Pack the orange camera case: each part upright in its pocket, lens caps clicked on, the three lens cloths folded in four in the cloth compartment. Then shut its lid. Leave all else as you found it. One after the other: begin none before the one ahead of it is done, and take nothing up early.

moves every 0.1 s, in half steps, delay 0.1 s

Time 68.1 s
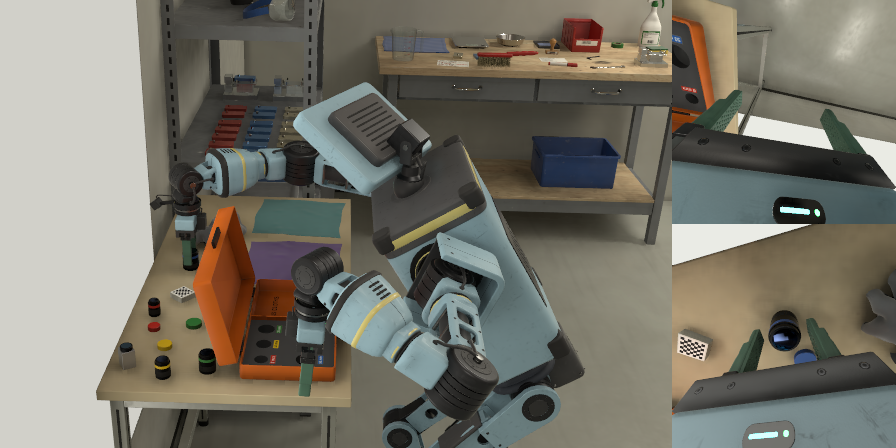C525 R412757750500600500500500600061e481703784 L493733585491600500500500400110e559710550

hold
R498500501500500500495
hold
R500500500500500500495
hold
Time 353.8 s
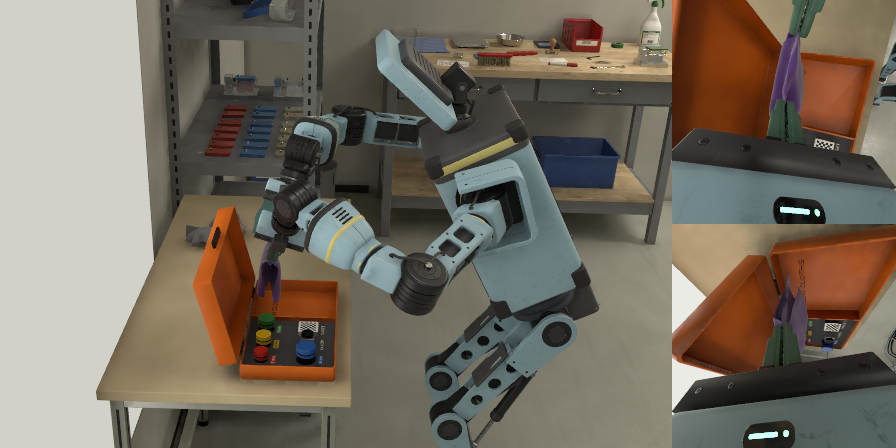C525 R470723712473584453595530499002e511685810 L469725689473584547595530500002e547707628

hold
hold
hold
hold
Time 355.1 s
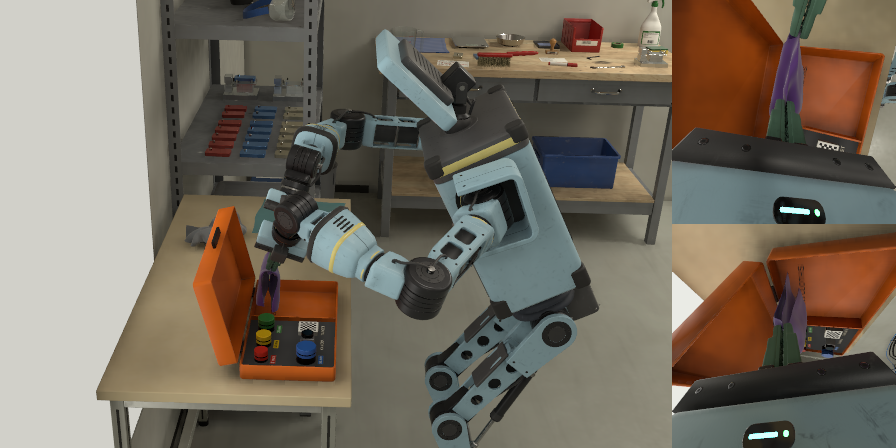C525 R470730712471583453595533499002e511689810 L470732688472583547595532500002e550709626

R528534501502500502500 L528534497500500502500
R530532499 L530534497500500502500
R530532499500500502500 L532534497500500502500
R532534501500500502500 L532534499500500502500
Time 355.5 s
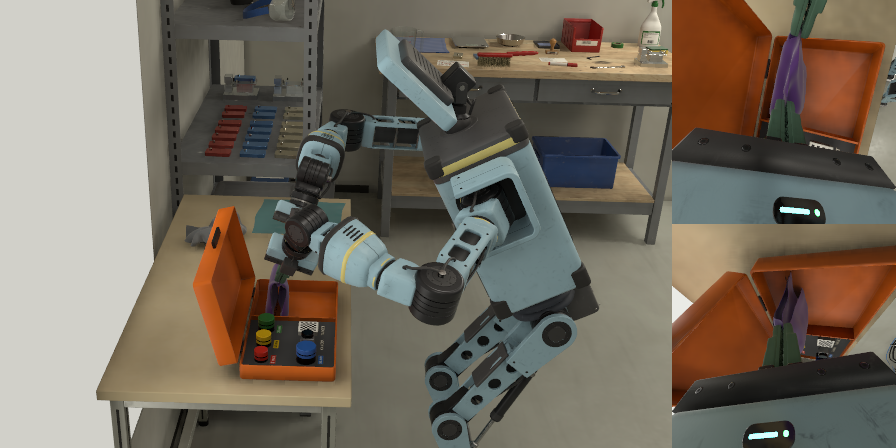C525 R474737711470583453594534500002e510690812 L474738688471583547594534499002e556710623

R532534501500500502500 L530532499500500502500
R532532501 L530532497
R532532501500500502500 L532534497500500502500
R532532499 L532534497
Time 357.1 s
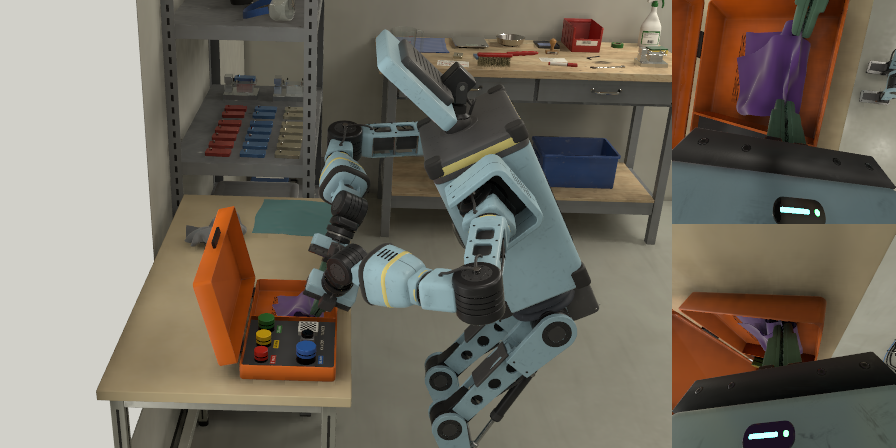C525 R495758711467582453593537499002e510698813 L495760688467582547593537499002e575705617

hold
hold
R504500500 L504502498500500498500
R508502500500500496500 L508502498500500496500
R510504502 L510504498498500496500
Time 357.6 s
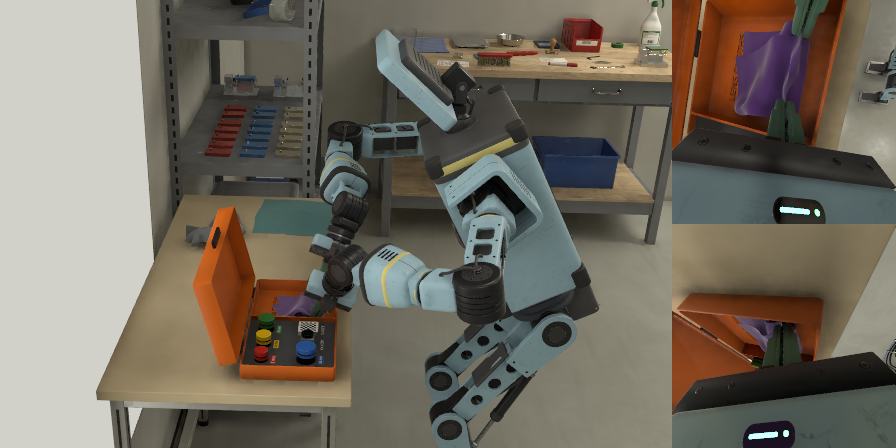C525 R496758711467582453593537499002e510699813 L496760688468582548593537499002e575705617

R508502502500500496518 L510502498498500496518
R504500502 L504500498
R498496500 L498498498
R494496498 L494498500
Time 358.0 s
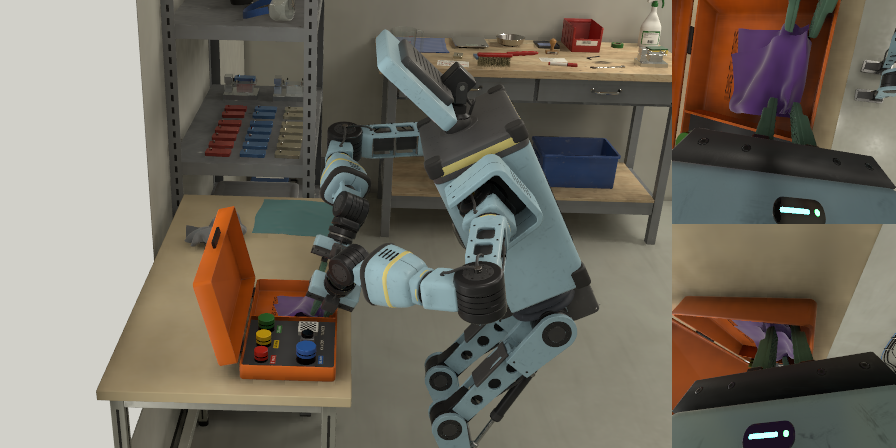C525 R497759712469583453594534499020e510699813 L497760688470583547594535499020e576704617

R492496498 L492498500
R494496500 L494498502
R494496500 L494496500
R496494502 L498494498
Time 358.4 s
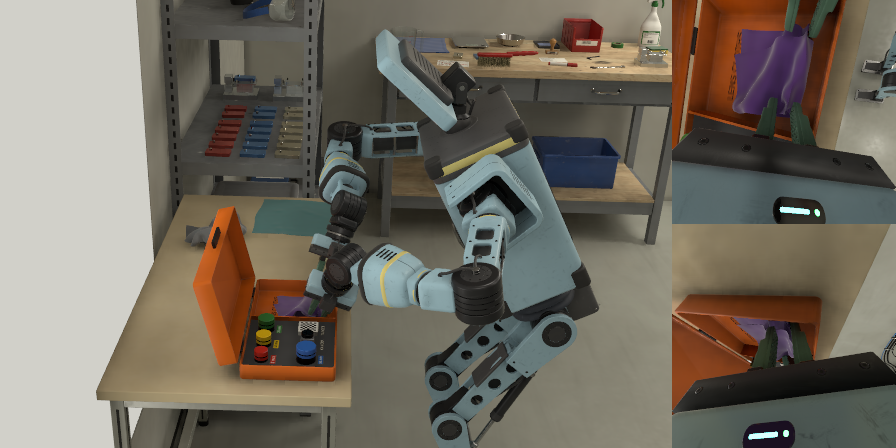C525 R496758711469583453594534499020e510699813 L496760688470583547594534499020e575705617

R502492504 L502490498
R506484506 L506484494
R508476510e498476510 L508476490
R510468514502500498500 L510468486500500498500
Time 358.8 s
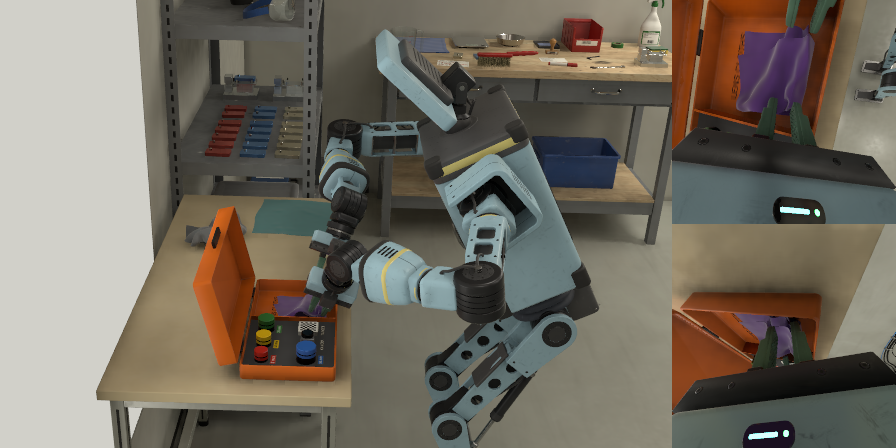C525 R496755712469583453594534500020e510698814 L496757687470583547594535499020e575704617

R509464516502502494500 L510464486500500494500
R498464514504502488500 L500464486496498488500
R488472514507502480500 L492470486493498480500e468510507
R484478511507502476500 L486478490493498476500e454514511
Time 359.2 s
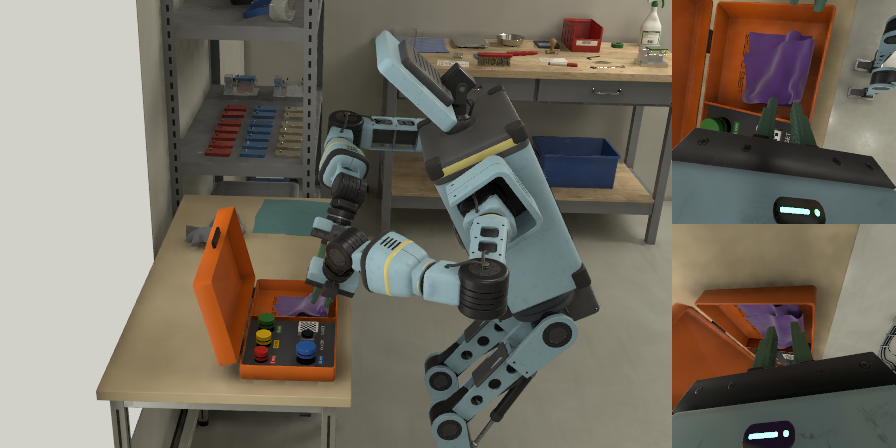C525 R497748716474586455596528499020e509692817 L497750684475586545596529499020e577702616

R486486506505502478500 L486486494493498478500
R492492504504502486500 L490492496493500484500
R494494502502500492500 L494494496496500492500
R498496502502500496500
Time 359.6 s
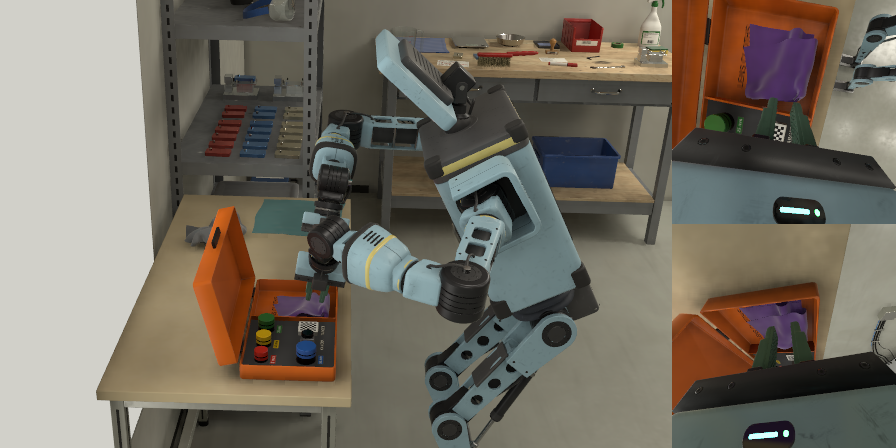C525 R495745717486590459599515499020e510691816 L494747682487590541599515499020e568705619

R500500500 L500500500500500498500
hold
L500500500500500500500
R498500502500500500504
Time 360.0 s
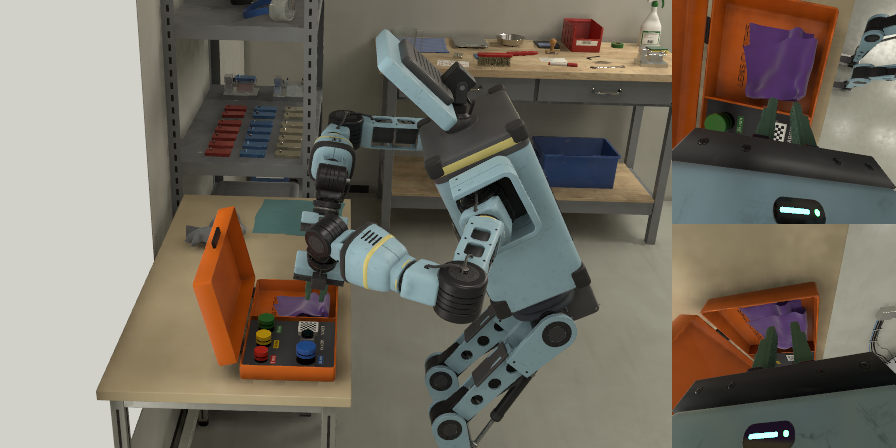C525 R495745717487591460599514499020e510691816 L494747682488591541599514499020e566706619

R496500514 L498502502
R495498530502500498516 L494504506498500498503
R490498556506500494500 L488506512496500496500
R485496581510500492515 L483506517494498496500
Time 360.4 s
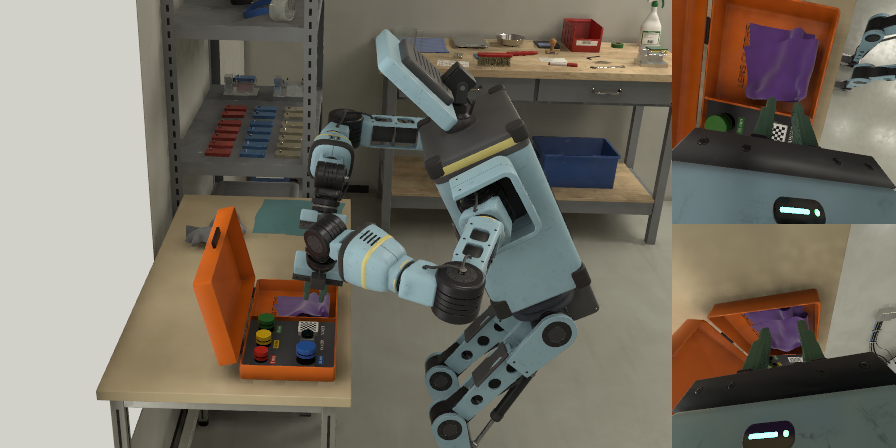C525 R494744721488591461599513499036e509691819 L493747683489591540599513499023e565706619

R479494599510502490500 L479510519492498494500
R479494607510502488514 L477510519492500494503
R478498613512500490500 L477510521490500492500
R480502613512500490510 L477510521490500492500
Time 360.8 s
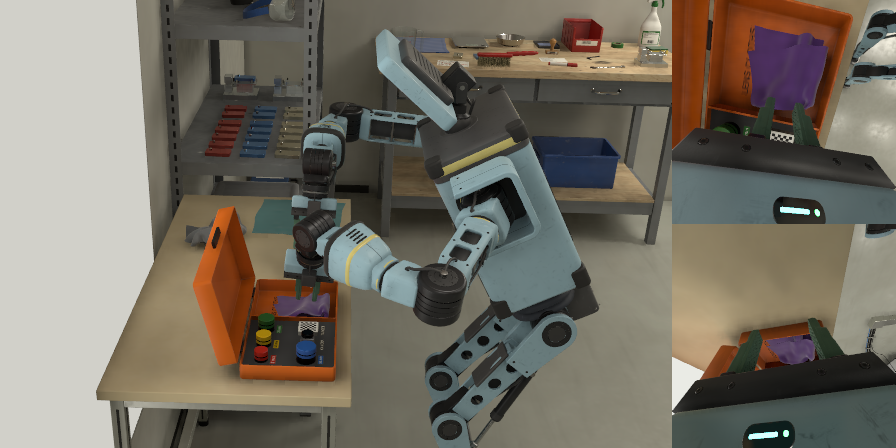C525 R490743740494594466600506499065e510691834 L489749686492593536600509499026e557710623

R482506613512502492500 L477510521492500494500
R482512611510504494508 L479512521492500494503
R482518611510504496500e524498569 L479512521492498494500
R482522611510502498508 L479516521492498494500
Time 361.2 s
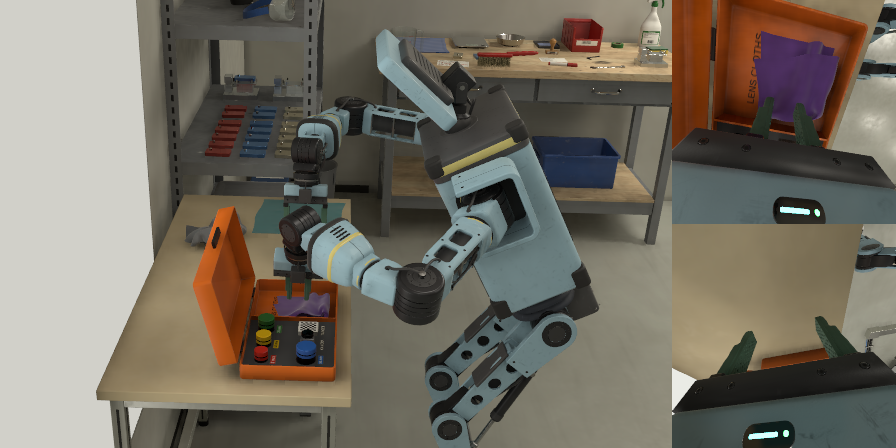C525 R485744764499597474600501498083e513691851 L485751691497596529600504499029e547713629

R482522611510502500500 L481520517492500496500
R484524609510504500507 L482522515492500496500
R486526611510504500500 L486528512494500498500
R485528605510502498500 L490530510496500500500
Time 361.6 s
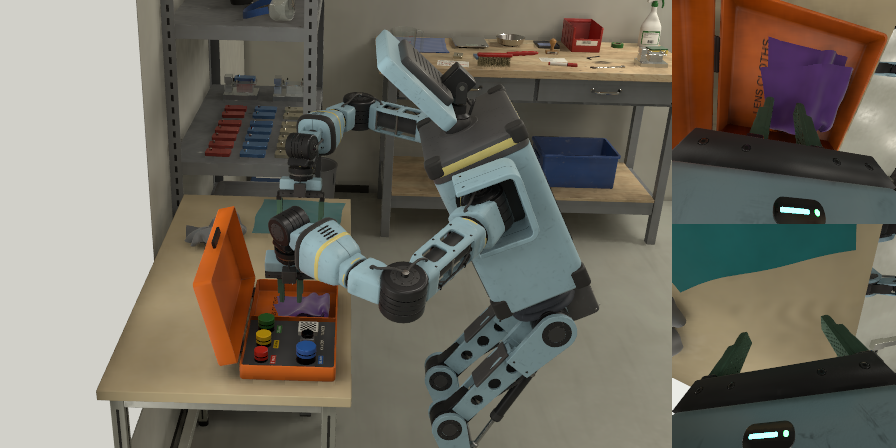C525 R480750791499598482600500495098e520692865 L480756695500597523600500499029e540715634

R489534580508502498500 L494528506496500500500
R492540554 L496522504
R497540528e510510514 L498514502
R500536514502500500503 L500510500
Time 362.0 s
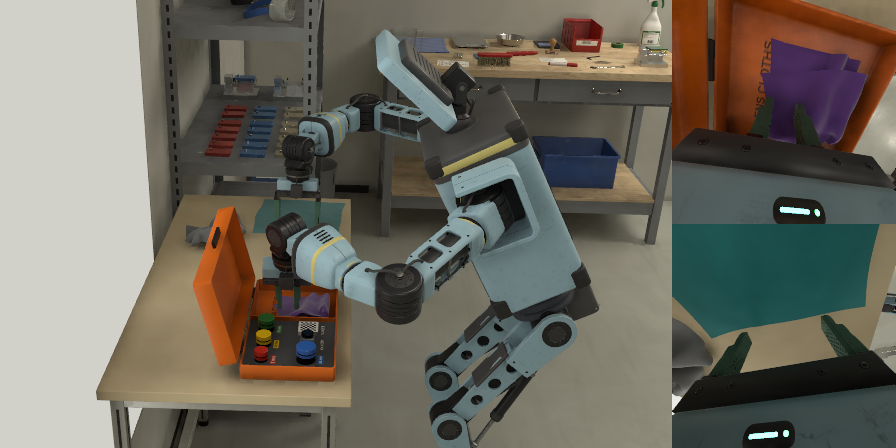C525 R478758806500599486600499494098e525696874 L479761696500598521600500499029e538717636

R500524504 L500508500
R500516502 L500508500
R500510500 L500506500
R500508498
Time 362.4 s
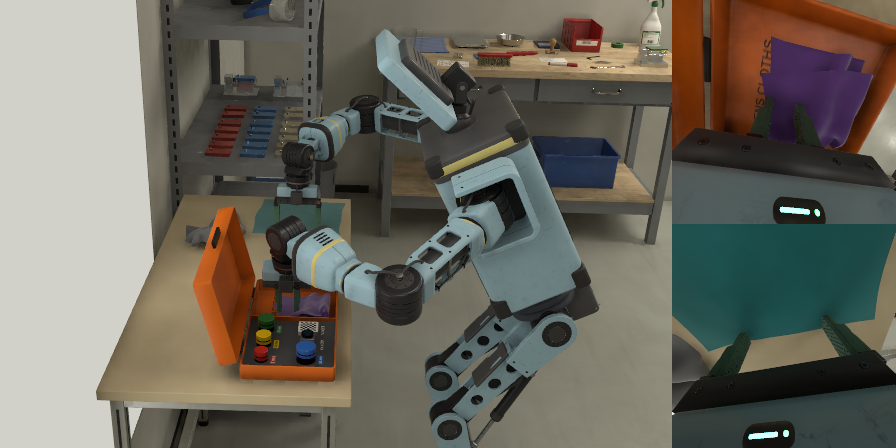C525 R478763807500599486600500494101e526697875 L479763696500598521600500499029e539718637

R500504498
R500502500
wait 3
R500502500
R500504498 L500502500
R500506496 L500504500
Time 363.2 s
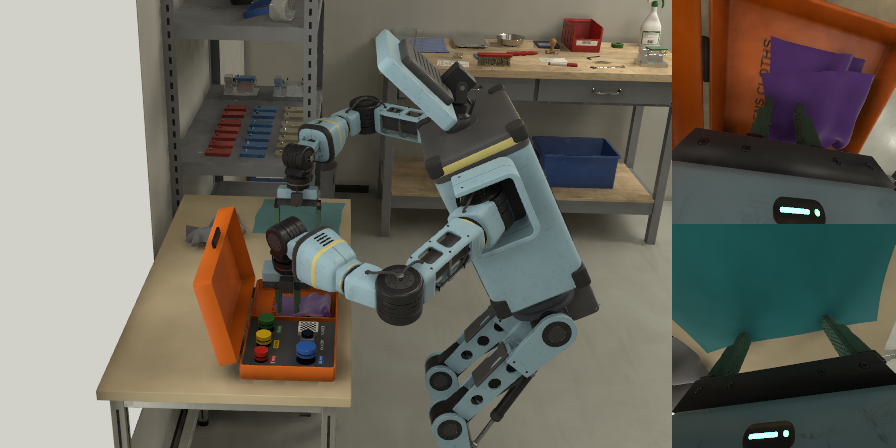C525 R478763807499599486600500494101e526698874 L479763696500598521600500499029e539718636

R500506486 L500504506
R501504474500500500497 L498502510
R501504466 L498500512
R499504466 L500500512
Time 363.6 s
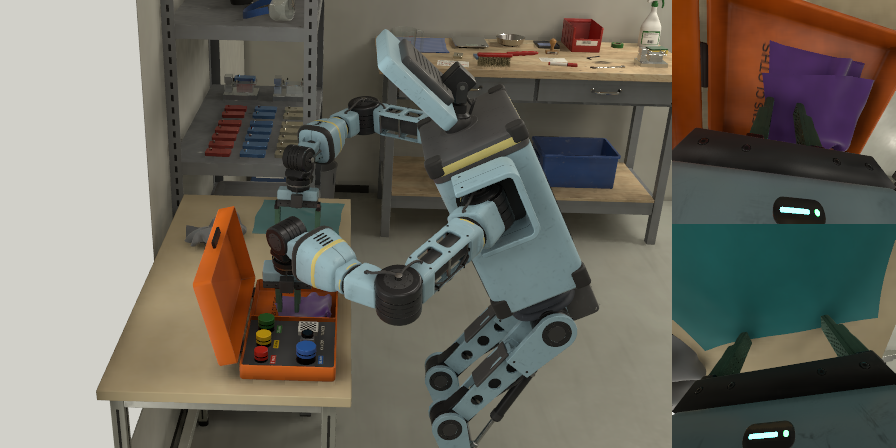C525 R478763804498599487600501493098e525698873 L479764698500598521600500499029e538719637

R499504468 L500500512
R499504468 L500500512
R499504470 L500500512
R501504472498500498503 L500500510
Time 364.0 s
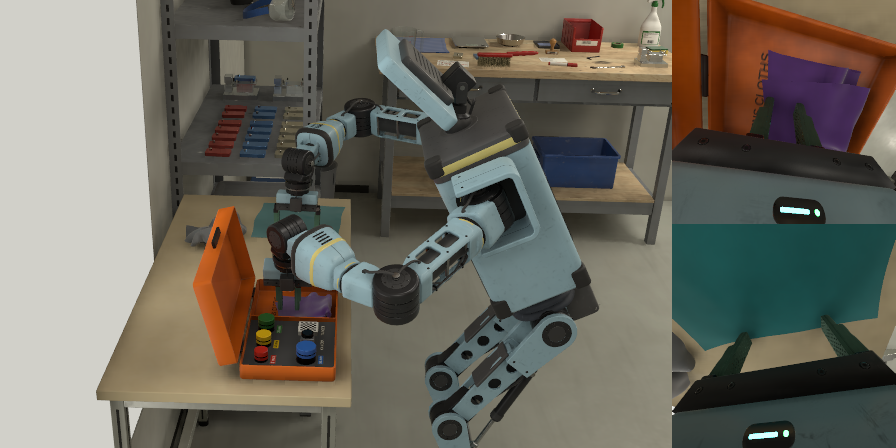C525 R478763798499599487600501494098e522698869 L479764700500598521600500499029e537719638

R501504480 L500500506
R500506486 L500500504
R500506492498498500497
R502504494
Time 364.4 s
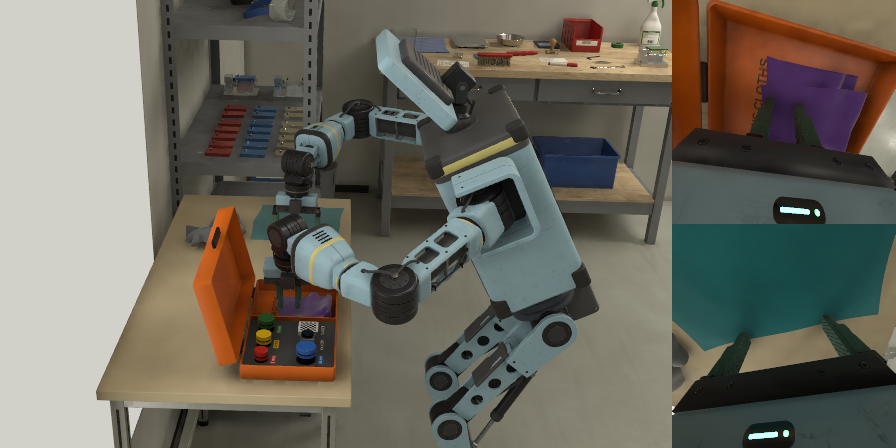C525 R478763795499599487600500493100e520698866 L479764702500598521600500499029e536719639

hold
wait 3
R500506492500500498503
R500506488 L500502502
R501504480 L500502506
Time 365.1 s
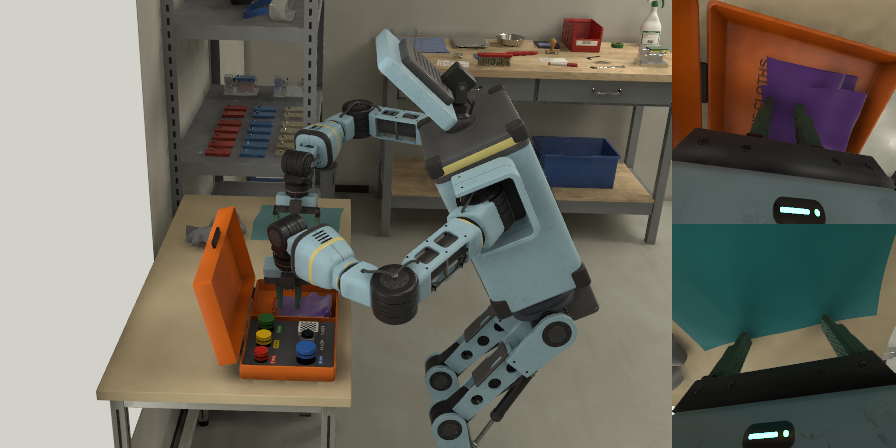C525 R478763795499599487600500493099e520698866 L479763702500598521600500499029e536719639

R501504476498498500497 L500502508
R499504470 L500500510
R499504466498498498490 L500500512
R499504464 L500500510
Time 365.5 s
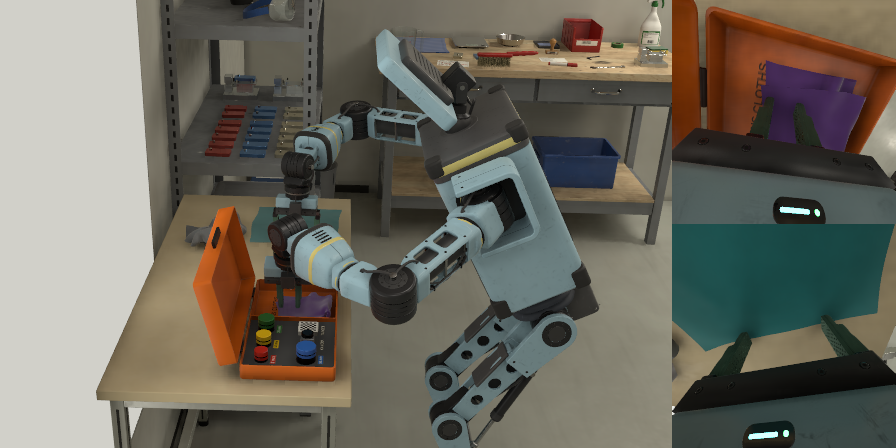C525 R478763791499599487600501494098e518699863 L479764703500598521600500499029e536720640

R501504466500500500510 L498502508
R501504468e489496476 L500502506
R499504472 L500500504
R499504478
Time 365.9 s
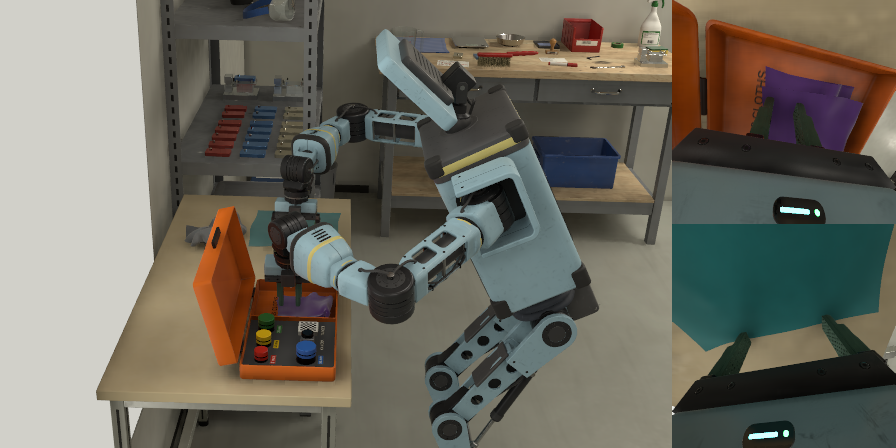C525 R478763784499599487600500494100e516698857 L479764705500598521600500499029e535720641

R502504486
R502504492
hold
hold
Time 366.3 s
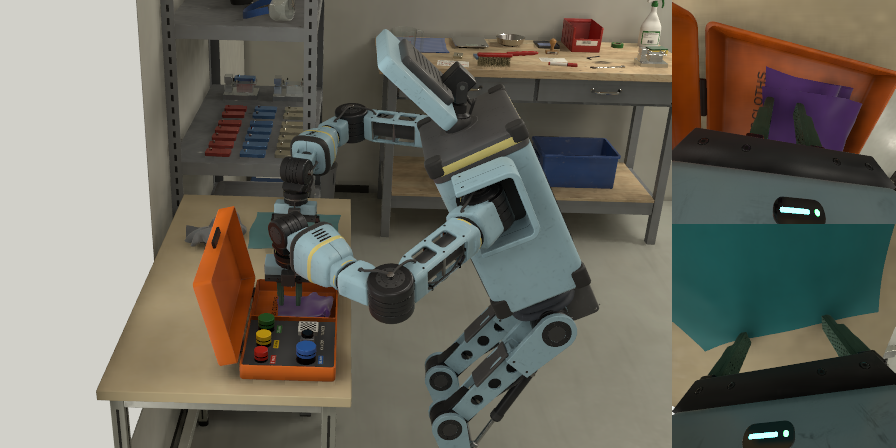C525 R478763781499599487600500494100e515698855 L479764706500598521600500499029e535720641

R500504492
R500504486 L500498498
R501504476 L500492498
R501504468 L500488498
